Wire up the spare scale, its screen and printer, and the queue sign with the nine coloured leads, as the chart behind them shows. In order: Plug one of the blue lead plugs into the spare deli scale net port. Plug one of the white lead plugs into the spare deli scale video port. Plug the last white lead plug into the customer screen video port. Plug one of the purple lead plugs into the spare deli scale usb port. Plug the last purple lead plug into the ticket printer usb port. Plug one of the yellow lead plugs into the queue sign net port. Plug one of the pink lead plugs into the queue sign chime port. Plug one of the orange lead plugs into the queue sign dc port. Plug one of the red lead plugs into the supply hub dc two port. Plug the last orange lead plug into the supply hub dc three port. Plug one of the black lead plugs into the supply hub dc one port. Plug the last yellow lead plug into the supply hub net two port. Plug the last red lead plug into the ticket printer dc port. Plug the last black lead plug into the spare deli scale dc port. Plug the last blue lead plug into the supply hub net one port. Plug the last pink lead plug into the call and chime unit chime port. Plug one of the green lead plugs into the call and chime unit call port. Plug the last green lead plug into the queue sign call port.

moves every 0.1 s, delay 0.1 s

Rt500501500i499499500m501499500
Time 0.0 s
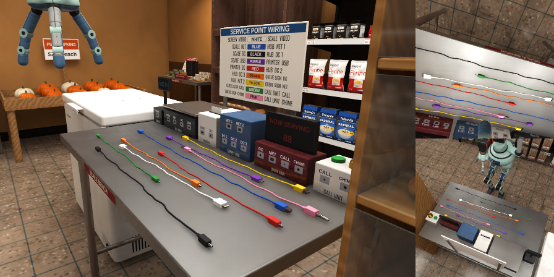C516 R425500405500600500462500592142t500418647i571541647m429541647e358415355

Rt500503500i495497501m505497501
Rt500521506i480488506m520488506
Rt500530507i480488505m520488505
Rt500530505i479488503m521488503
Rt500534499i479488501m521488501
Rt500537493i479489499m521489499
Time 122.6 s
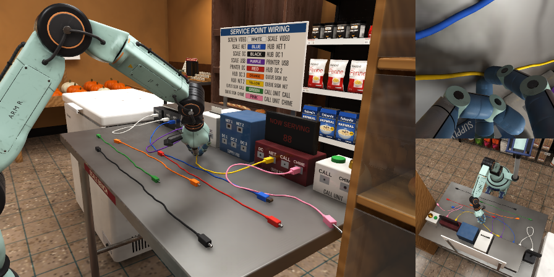C516 R488580496503581559505441581013t500528603i506504646m494503646e422488419

R506501487500494500500i496498498
R508501483500493500500i499499499
R510501479500491500500i499500500
R510501476500490500500
R511501473500489500500t500500501i499499500
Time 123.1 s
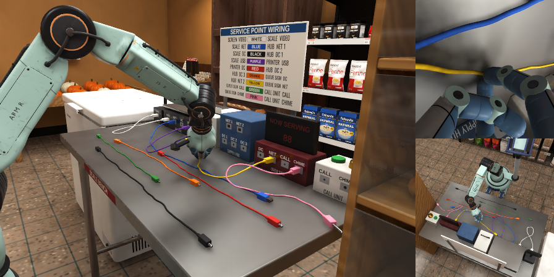C516 R491580488496581559494441580014t500528601i506504646m493505646e425489418

R512501472500488500500i498498499
R513501471500487500500t500500501i497497498
R513501472499488500500t500500501i496496497
R511500475499490499500i495495496
R509501478500491499500t500500499i498498499
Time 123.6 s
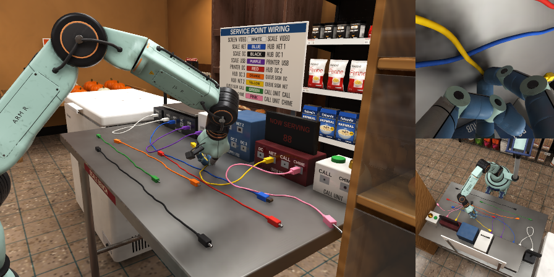C516 R497580473483581556477441577013t500528602i506504646m493504646e432493415

R507501484500493500500t500500498i499500500
R505501488500495500500
R503501493500497500500i499499500
Rt500500501
Ri499499499
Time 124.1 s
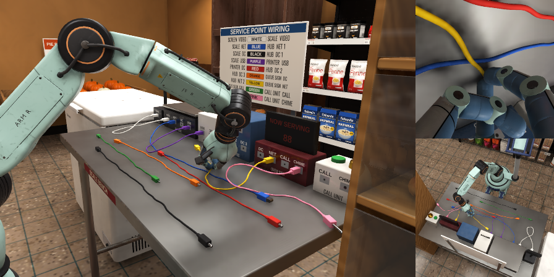C516 R500580466478580555469441574014t500528600i506504646m493505647e436496413

R500501500499500500500t500500502i499498499
Ri499498498
Ri499498499m503497498
Rm505496497
Rt500500498i499499500m507494496
Ri509505501m491504500
Ri509505500m491505499
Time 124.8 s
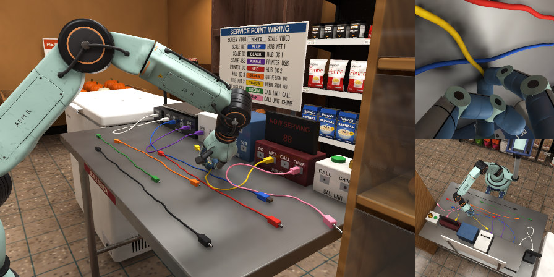C516 R500580466478581554469441575013t500528602i507504646m494504646e436496413

Ri510506501
Rm492505501
Rt500500501m495503502
hold
Rt500500502
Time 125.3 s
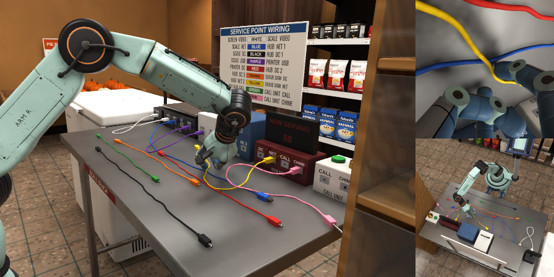C516 R500580466478581554469441575030t500528601i517510647m482510646e436496413

Rt500500501
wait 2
R500488500
R500478500500501500500
R498480498500506500500
R497487497500513500500
